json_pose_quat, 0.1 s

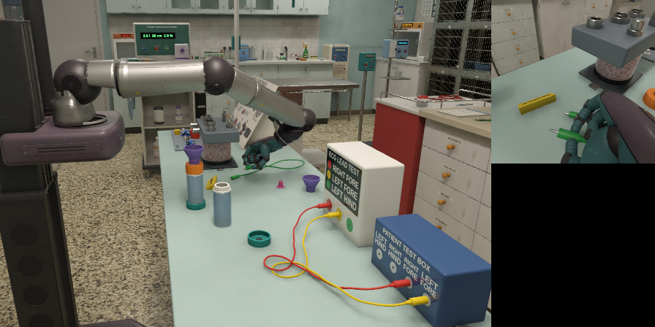R 538 112 49, -47 -26 -85, -49 87 0, 1, tips 18 34 106, 19 56 108, 7 43 67, -10 40 60, -21 40 54. Base. Camera 261 -1123 486, 20 93 -31, 98 -21 0
{"arm": {"position": [0.538, 0.112, 0.049], "rotation": [0.269, 0.244, -0.929, 0.069], "gripper": 0.001, "thumb": [0.018, 0.034, 0.106], "index": [0.019, 0.056, 0.108], "middle": [0.007, 0.043, 0.067], "ring": [-0.010, 0.040, 0.060], "little": [-0.021, 0.040, 0.054]}, "base": [0.000, 0.000, 0.000]}

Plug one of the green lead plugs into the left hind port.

{"arm": {"position": [0.532, 0.114, 0.135], "rotation": [0.272, 0.159, -0.948, 0.041], "gripper": 0.000, "thumb": [0.018, 0.041, 0.103], "index": [0.020, 0.049, 0.105], "middle": [0.007, 0.043, 0.064], "ring": [-0.010, 0.041, 0.057], "little": [-0.021, 0.041, 0.052]}}
